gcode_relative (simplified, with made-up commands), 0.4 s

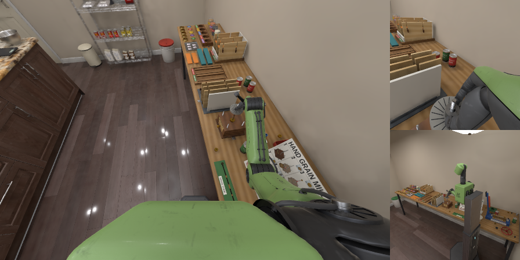R 645 -257 220, 31 29 -91, 70 -72 0, 10, tips 15 30 124, 15 64 125, 7 45 62, -11 44 55. Base. Head 0 58. Camera 120 -1 804, 53 0 -85, 0 -100 0

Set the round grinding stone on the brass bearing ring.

G91 G1 X0.5 Y0.1 Z-65.5 A-0.1 B0.1 C1.3 S0.0
